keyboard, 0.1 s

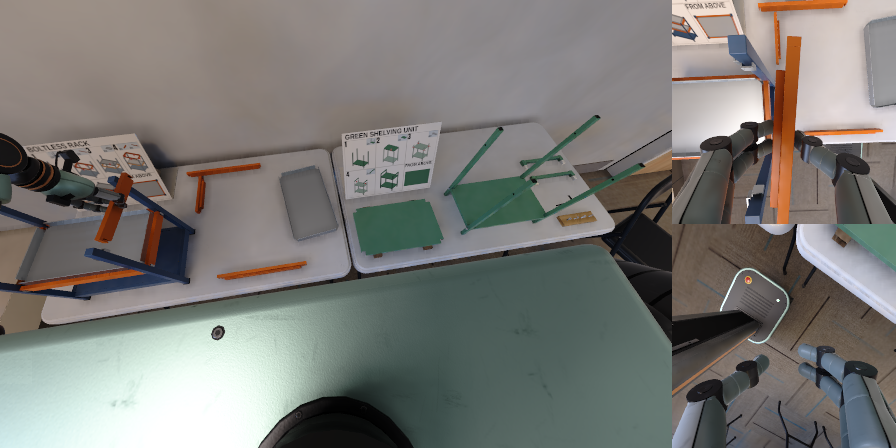R 230 720 49, -6 100 -4, 71 7 70, 31, tips 0 -25 145, 12 23 146, -12 23 146. L -580 513 289, -2 99 16, 100 1 7, 15, tips 0 15 145, 12 -17 147, -12 -17 146. Base. Camera 929, 0 91 41, 100 0 0

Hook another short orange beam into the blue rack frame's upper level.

L> a5 f3 s1 x14
